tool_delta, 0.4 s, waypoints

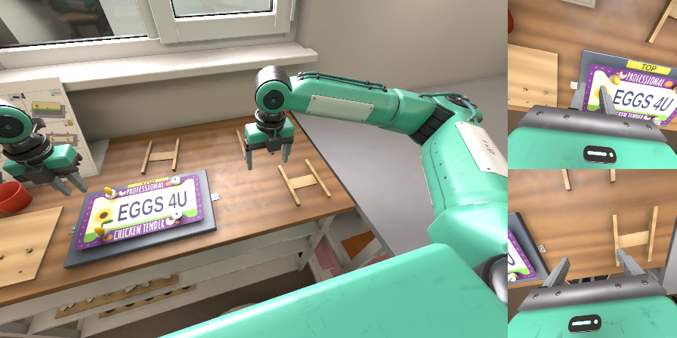R 38 410 395, 0 100 1, 96 0 27, 92. L -453 422 308, 0 100 1, 96 0 28, 27. Base. Head -16 48. Camera 526, 0 75 67, 100 0 0

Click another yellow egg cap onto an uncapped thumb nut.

R500500500 L484403500500500500500 B500500500 E500500
